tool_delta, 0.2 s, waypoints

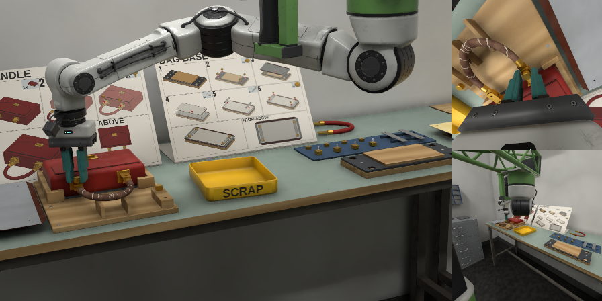R -351 503 1546, 0 100 0, -100 0 10, 20. Base. Camera 563, -1 28 96, 100 4 0

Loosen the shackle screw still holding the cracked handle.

R500500499500500505500 B500500500
